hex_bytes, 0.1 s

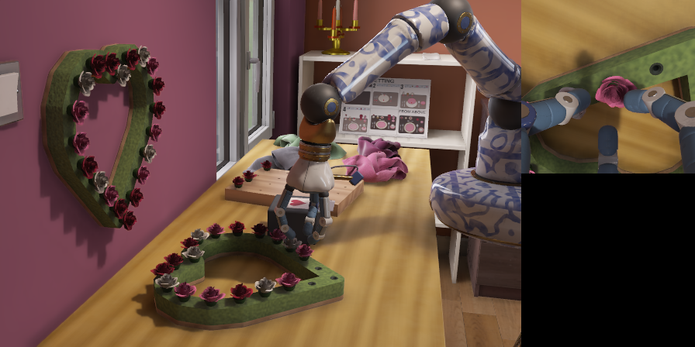R 88 438 1162, -9 100 -1, -35 -5 -94, 32, tips 0 -25 146, 20 12 146, -20 12 146. Base. Camera 529, 0 27 96, 100 -1 0

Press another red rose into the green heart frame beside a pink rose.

77372F7E48007FD82B9CC800800800800800800800800800800800800
